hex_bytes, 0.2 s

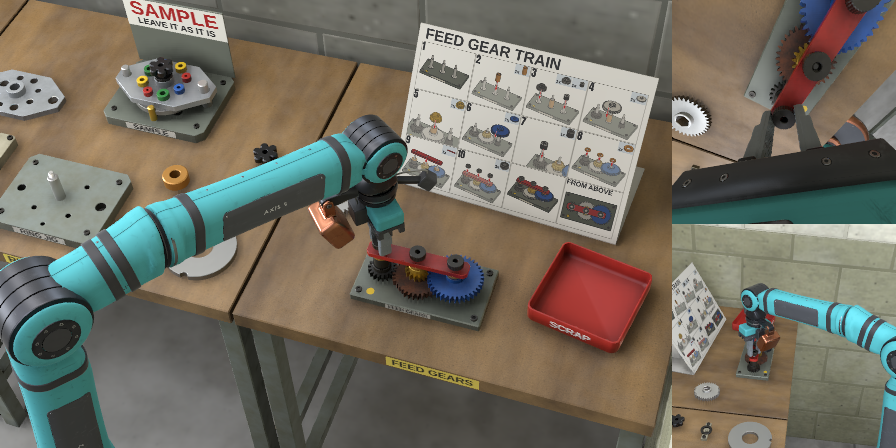R -44 1464 1177, 0 100 0, 38 0 -92, 27. Camera 1565, -6 77 64, 100 8 0

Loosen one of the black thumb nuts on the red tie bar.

80A8008057FF8017F89F2
